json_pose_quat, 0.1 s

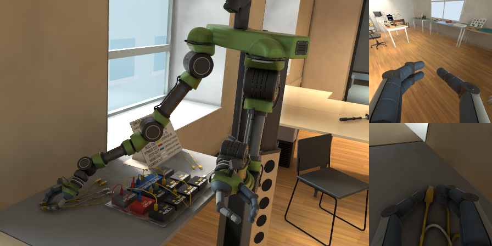R 747 -345 21, 77 -27 -57, -9 -94 32, 24, tips 0 -21 145, 12 20 146, -12 20 146. L 468 635 427, 16 93 -35, 98 -20 -8, 24, tips 0 21 145, 12 -20 147, -12 -20 146. Base. Camera 1066 1283 927, -50 -81 -29, -86 51 7
{"right": {"position": [0.747, -0.345, 0.021], "rotation": [0.168, 0.886, 0.031, 0.431], "gripper": 0.024, "thumb": [0.000, -0.021, 0.145], "index": [0.012, 0.020, 0.146], "middle": [-0.012, 0.020, 0.146]}, "left": {"position": [0.468, 0.635, 0.427], "rotation": [0.388, -0.649, -0.501, -0.421], "gripper": 0.024, "thumb": [0.000, 0.021, 0.145], "index": [0.012, -0.020, 0.147], "middle": [-0.012, -0.020, 0.146]}, "base": [0.000, 0.000, 0.000]}

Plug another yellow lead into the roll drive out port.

{"right": {"position": [0.747, -0.345, 0.010], "rotation": [0.167, 0.887, 0.031, 0.430], "gripper": 0.018, "thumb": [0.000, -0.018, 0.145], "index": [0.012, 0.018, 0.146], "middle": [-0.012, 0.017, 0.146]}, "left": {"position": [0.467, 0.636, 0.427], "thumb": [0.000, 0.022, 0.145], "index": [0.012, -0.021, 0.147], "middle": [-0.012, -0.020, 0.147]}}
